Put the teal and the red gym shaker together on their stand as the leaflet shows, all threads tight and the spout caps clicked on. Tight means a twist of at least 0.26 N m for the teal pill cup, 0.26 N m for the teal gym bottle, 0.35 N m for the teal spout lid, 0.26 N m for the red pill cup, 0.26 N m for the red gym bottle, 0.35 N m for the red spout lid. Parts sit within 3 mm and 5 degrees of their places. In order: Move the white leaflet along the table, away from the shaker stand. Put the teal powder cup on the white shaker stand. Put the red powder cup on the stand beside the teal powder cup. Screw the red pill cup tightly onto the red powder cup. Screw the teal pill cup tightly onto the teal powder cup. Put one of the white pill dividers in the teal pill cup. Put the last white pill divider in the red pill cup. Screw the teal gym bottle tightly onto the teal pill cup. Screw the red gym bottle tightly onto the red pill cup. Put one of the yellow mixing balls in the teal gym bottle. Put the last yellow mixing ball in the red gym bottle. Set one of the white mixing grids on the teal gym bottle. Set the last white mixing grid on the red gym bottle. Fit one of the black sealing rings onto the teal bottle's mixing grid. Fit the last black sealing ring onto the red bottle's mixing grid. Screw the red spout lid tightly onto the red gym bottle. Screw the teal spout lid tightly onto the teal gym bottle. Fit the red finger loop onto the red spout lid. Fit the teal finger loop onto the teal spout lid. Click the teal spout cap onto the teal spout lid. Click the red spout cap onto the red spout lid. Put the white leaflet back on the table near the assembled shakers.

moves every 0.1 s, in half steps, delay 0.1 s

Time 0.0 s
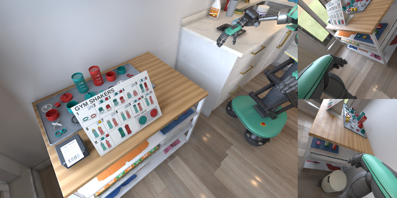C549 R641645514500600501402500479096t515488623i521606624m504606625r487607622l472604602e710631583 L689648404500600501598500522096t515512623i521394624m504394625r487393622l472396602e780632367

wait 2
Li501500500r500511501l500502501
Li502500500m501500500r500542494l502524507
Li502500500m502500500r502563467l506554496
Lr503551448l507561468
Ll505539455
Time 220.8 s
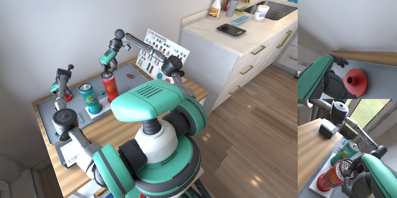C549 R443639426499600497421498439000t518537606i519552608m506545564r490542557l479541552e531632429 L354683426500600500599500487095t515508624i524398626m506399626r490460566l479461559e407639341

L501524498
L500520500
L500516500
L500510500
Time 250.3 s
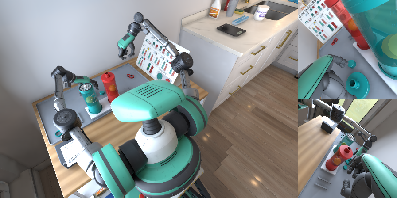C549 R467626444500600500416500446005t517532606i518562608m507543574r490541566l478539559e545626429 L398679428500600500416500446094t515507624i524399625m506399625r490460566l479461560e408641342

L498500499
L497508498
L494516498
L494522498
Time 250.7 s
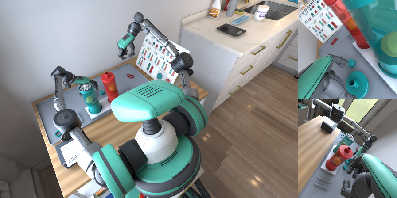C549 R467626444500600500416500446005t517532606i518562608m507543574r490541566l478539559e545626429 L397680428500600500416500446094t515507624i524399625m506399625r490460566l479461560e408641342

L496528499
L498528499
L501526498
L500524500
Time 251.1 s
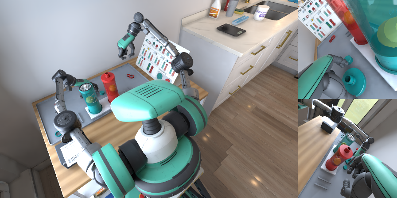C549 R467626444500600500416500446005t517532606i518562608m507543574r490541566l478539559e545626429 L396685428500600500416500446094t515507624i524399625m506399625r490460566l479461560e407644342

L498518499
L500512500
L500508500
hold
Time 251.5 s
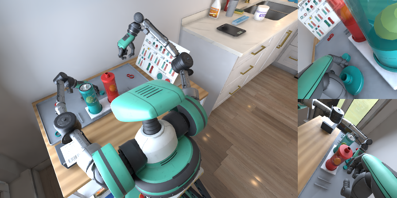C549 R467626444500600500416500446005t517532606i518562608m507543574r490541566l478539559e545626429 L396689428500600500416500446094t515507624i524399625m506399625r490460566l479461560e407646342

L501500498
hold
hold
Lt500497500i500503500m500503500
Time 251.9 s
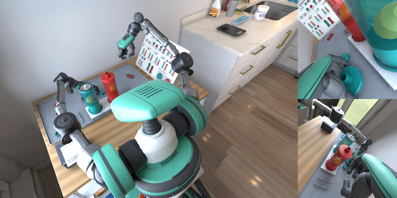C549 R467626444500600500416500446005t517532606i518562608m507543574r490541566l478539559e545626429 L396690428500600500416500446094t515507624i524399625m506399625r490460566l479461560e406646341

Lt500491500i500509500m500509500
Lt500488500i500512500m500513500
Lt500488500i500511500m500512500
Lt500498500i500501500m500501500
Lt500486501i500504501m500505500r500500498l500500499
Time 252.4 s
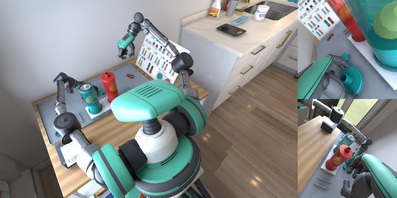C549 R467626444500600500416500446005t517532606i518562608m507543574r490541566l478539559e545626429 L396690428500600500416500446075t515499624i524409625m506409625r490460566l479461560e406646341

Lt501473499i499510501m500511499r500500497l500500497
Lt502467497i499515500m500515498l501500497
L500498500i499516500m500516498r500500497
L500490500t502468496i499518499m500518497r500500497l501499497
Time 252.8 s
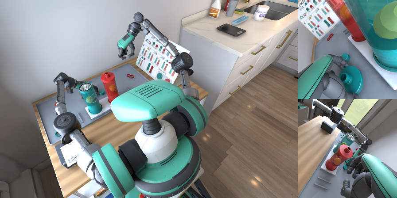C549 R467626444500600500416500446005t517532606i518562608m507543574r490541566l478539559e545626429 L396690428500600500416500446072t515496625i524409626m506408625r490460563l479461557e406646341

L500480500m500518498
L501468498r500500497
L501464498i498516500m500517498r500499497l500500498
L500468500
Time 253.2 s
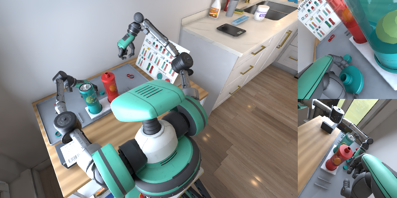C549 R467626444500600500416500446005t517532606i518562608m507543574r490541566l478539559e545626429 L396686428500600500416500446072t515496625i524410625m506410625r490460560l479460554e407645342

L500478500
Lm500516498r500499498l500499498
L501496498
L501498498
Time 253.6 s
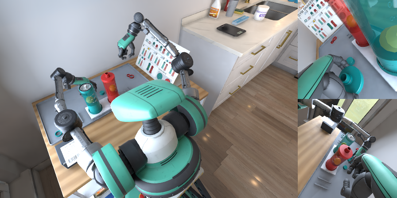C549 R467626444500600500416500446005t517532606i518562608m507543574r490541566l478539559e545626429 L396681428500600500416500446072t515496625i524410626m506409625r490459558l479460552e408643343

Lr500499499l500499499
R500500500t500497500i500503500 L500496500
R501510506t499491500i499508499 L499486497500496500500
R501522513t499487501i498513499 L497474493500492500500
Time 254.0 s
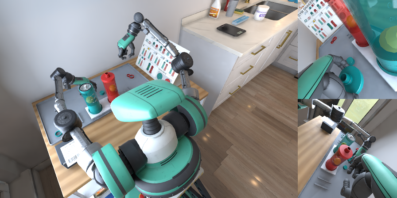C549 R467626444500600500416500446006t517532606i518563608m507543574r490541566l478539559e545626429 L396681428500600500416500446072t515496625i524410626m506409625r490458556l478458551e408643343

R500542526t498487501i498513500 L495456489500480500500e472472460
R497560537t498491501 L495442485500466500500
R498576547 L495434482498454499500
R496584553502502501500t500498500e512534508 L494428480500446500500
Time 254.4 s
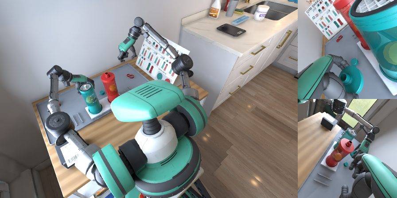C549 R467635449500600499416500446028t515517607i516577608m507543574r490541566l478539559e545631431 L395673426500600500425500434072t515496625i524410626m506409625r490458556l478458551e403637335

R497590555e507532507 L494428480500444500500
R500590555500502500500 L493428478501444498500
R497590555 L493430478501444498500
R497590555500502500500 L493432478498444499500
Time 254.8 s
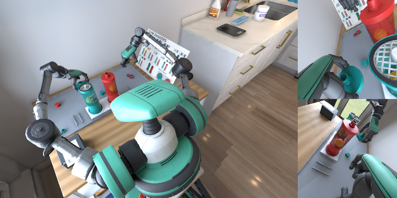C549 R466652459500600500415500447030t516516607i516578608m507543574r490541566l478539559e546639433 L394659422499600500453500412072t515496625i524410626m506409625r490458556l478458551e397628320

R497588555 L494430480498444499500e510450463
R498586554502502501500 L497432479500444500500e515446467
R498578547 L501434477500444500500e520446470
R498564539 L505438474498442499500
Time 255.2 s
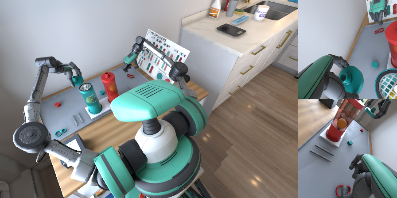C549 R465674473500600499414500448030t516516607i516578608m507543574r490541566l478539559e541646433 L392643417500600500499500400072t515496625i524410626m506409625r490458556l478458551e399618312

R498544528 L515446474498442499500e519462482
R499526516 L524454470500442500500e512476489
R500512507 L535464468500442500500e506490494
L544474467498442499500e504498505
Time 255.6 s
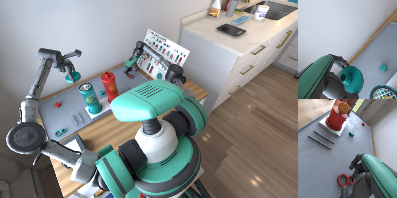C549 R465684480500600499414500449030t516516607i516578608m507543574r490541566l478539559e536649433 L394632412500600500537500407072t515496625i524410626m506409625r490458556l478458551e402610307

L551484466497444501500e503500514
L554492466497444501500e508494517
L549500470498450499500
L544506474498458499500
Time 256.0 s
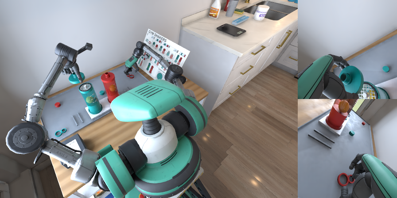C549 R465685480500600500414500449030t516516607i516578608m507543574r490541566l478539559e536649433 L405627404500600501576501435072t515496625i524410626m506409625r490458556l478458551e403609308

L534508482497472498500
L523506487497486498500
L513504492498494499500
hold
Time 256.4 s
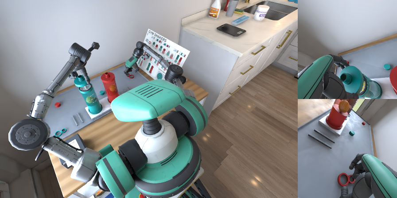C549 R465685480500600500414500449030t516516607i516578608m507543574r490541566l478539559e536649433 L412628399500600501589500454072t515496625i524410626m506409625r490458556l478458551e406606310

hold
hold
R497498501 L502508501
R494500501 L502518501
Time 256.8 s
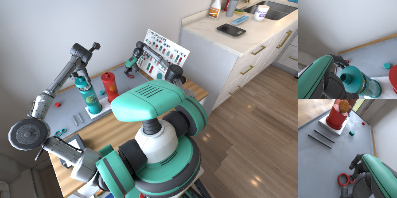C549 R465685480500600500414500449030t516516607i516578608m507543574r490541566l478539559e536649433 L413629399500600500589500455072t515496625i524410626m506409625r490458556l478458551e406606310

R492508502 L499524502
R491518503 L499526502
R492526504 L502528501
R496530502 L502528501
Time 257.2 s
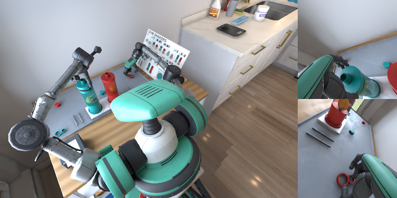C549 R463688481500600500414500449030t516516607i516578608m507543574r490541566l478539559e533649432 L413634399500600500589500454072t515496625i524410626m506409625r490458556l478458551e404608310

R499528502 L500524500
R500526500 L501518498e498502496
R499518497 L501514498t500467496r500499500e501498496
R501510498 L501508498
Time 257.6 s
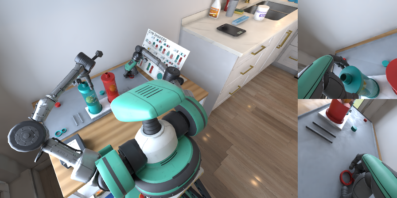C549 R463694481500600500414500449030t516516607i516578608m507543574r490541566l478539559e532652432 L413639399500600500589500455072t515496625i523410626m506409625r490458556l478458551e403609309

R502504501
hold
hold
Rt501500500 L502504501
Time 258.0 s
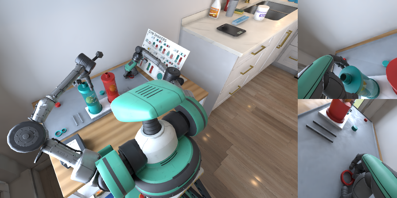C549 R463694481500600500414500449030t516516607i516578608m507543574r490541566l478539559e532653432 L412640399499600501589501455072t515496625i523410626m506409625r490457556l478458550e403609309

hold
L502506501
L500508500498502499500
L500508500498518499500t502468496m500517498
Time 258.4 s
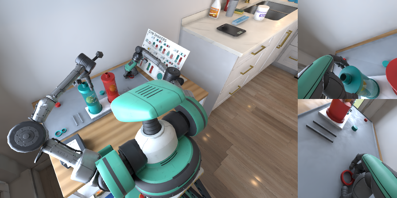C549 R463694481500600500414500449030t516516607i516578608m507543574r490541566l478539559e532653432 L413640400499600501589501454072t514496625i523410626m506409625r490457556l478458550e403609309

L500508500498538499500
Ri500499500 L501508498498564499500
L500506500498586499500
L498506499498598499500
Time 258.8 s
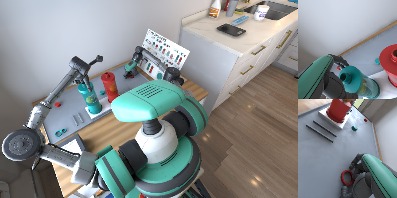C549 R463694481500600500414500449030t516516607i516579608m507543574r490541566l478539559e532653432 L413640399499600500568501426072t514496624i523410626m506409625r490457556l478458550e399613304

L498508499498600499500
L498506499500600500500
L498506499500602500500
L496506499499602497500
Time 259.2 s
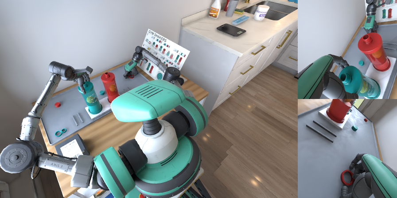C549 R463694481500600500414500449030t516516607i516578607m507543574r490541566l478539559e532653432 L413640399499600500500500400072t515496624i523410626m506409625r490457556l478458550e393624299

Rt501499500 L497506501498600499500
L497508501500600500500
Rt501499499 L497508501500602500500
L497508501498602499500
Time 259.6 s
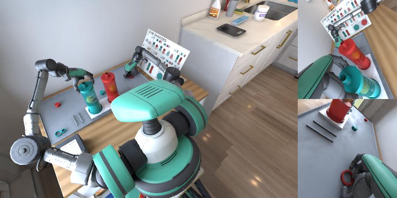C549 R463694481500600500414500449030t516516607i516578607m507543574r490541566l478539559e532653432 L413640399499600501432500427072t515496624i523410626m506409625r490457556l478458550e392631308

L499508502498600499500
L499508502500584500500
L499508502500564500500
L499506502497538501500
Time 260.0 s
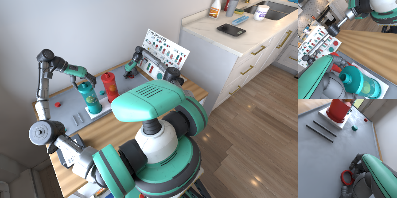C549 R463694481500600500414500449030t516516607i516578607m507543574r490541566l478539559e532653432 L412640399500600501401501484072t515496624i523410626m506409625r490457556l478458550e398632325

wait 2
Rt500499500 L499500502500500500500t501472498i499514500m501514499
Ri500499500 Lt500488500i500506500m500506500
L501500503t500501500i500499500m499500500
L500498500t500501500m500499500
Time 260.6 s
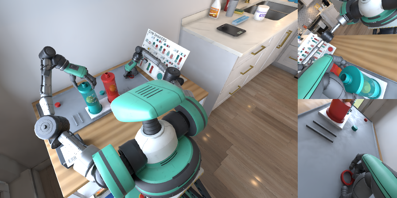C549 R463694481500600500414500449030t516516607i516578607m507543574r490541566l478539559e532653432 L412640399500600500400500495072t515496624i524410626m506409625r490457556l478458550e402631331

Rt499499500 L500498500t500501500i500498500m500498500
L500498500500498500500t500501500i500498500m500498500
L502498501500480500500t500504500i500495500m500496500
L500498500500454500500t500508500i500494500m500493500r500500503l500501501e472504455
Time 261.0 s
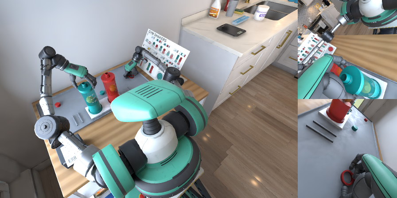C549 R463694481500600500414500449030t516516607i516578607m507543574r490541566l478539559e532653432 L413640399500600500400500492078t515499624i524407626m506406625r490457556l478458550e402631331

L498500499500428500500t500506500i500495500m501495500r500501504l501502505
L501498498500408500500r500502507l500501504
L501498498500398500500l501501506e467500409
Ri500501500 L503498499501396498500r499500503
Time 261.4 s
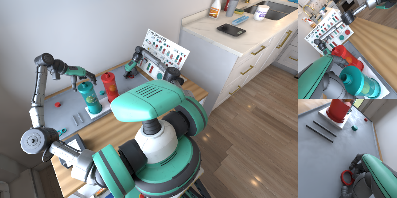C549 R463694481500600500414500449030t516516607i516577607m507543574r490541566l478539559e532653432 L412640399499600500421499439091t515506624i524401625m506401625r490459562l478460555e395633318

L502500501501396498500r500500502l501501504
L502500501501396498500r500500502l500500502e498476446
L502500501501396498500
L503500499500396500500r500501501l500500501
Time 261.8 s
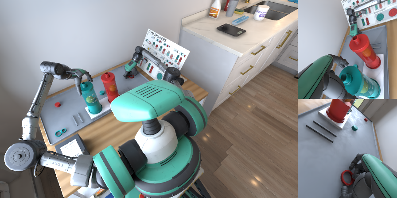C549 R463694481500600500414500449030t516516607i516578607m507543574r490541566l478539559e533653432 L413640399500600499487499401091t515506624i524401626m507401625r490459565l479461559e392630302

L502498501500396500500r500501501e518454505
L501498503500396500500
L503500502498396499500
L502502501497396501500e539448557
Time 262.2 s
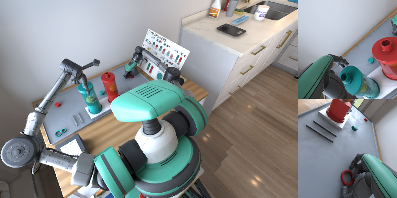C549 R463694481500600500414500449030t516516607i516578607m507543574r490541566l478539559e532653432 L413640399501600500560500420091t515506624i524401626m507401625r490460566l479461560e395621302

L501500503497396501500
L501498503497400501500e550458569
Rt499498499 L502502501497418501500e550460555
L502500501497440501500
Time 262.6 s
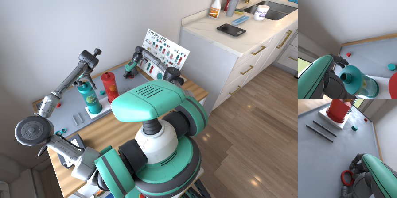C549 R463695481500600500414500449030t516516607i516578607m507543574r490541566l478539559e532653432 L413640400501600501598500482091t515506624i524401626m507401625r490460566l479461560e404611315

L500498500497468501500
L500500500497490501500
hold
hold
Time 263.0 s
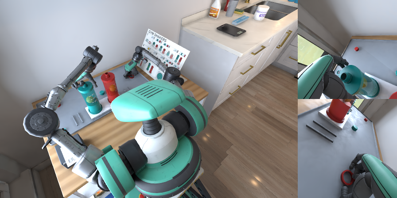C549 R463695481500600500414500449030t516516607i516578607m507543574r490541566l478539559e532653432 L413640399500600500600500503091t515506624i524401626m507401625r490460566l479461560e409608321

L500500500500500500500t500497500i500502500m500503500
Lt500491500i500508500m500509500
Lt500488500i500511500m500513500
Rt500499500i500500501 Lt500488500i500511500m500512500
Lt500496500i500500501m500502500
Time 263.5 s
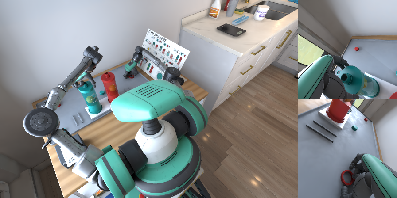C549 R463695481500600500414500449030t516516607i516578607m507543574r490541566l478539559e532653432 L413640399500600500600500503075t515498624i524409626m507409625r490460566l479461560e409608321

L501502503t500483501i499504501m500506500r500500498l500500498
L502506501t501470499i499511501m499512499r500500497l501500497
L500508500t502468498i499515500m499516498
R500504500 L500508500t502469497i499517500m500518498r500500497l501499497
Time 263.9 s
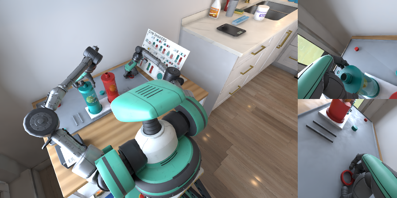C549 R463694481500600500414500449030t516515607i516578608m507543574r490541566l478539559e532653432 L413640399500600500600500503072t515495625i523408626m506408625r490460564l479461558e409608321

Lr500500497
Ll500500498
L501510503r500500497l500500498
L501512503498504499500
Rt501499499 L502510501498522499500r500499497l500499498
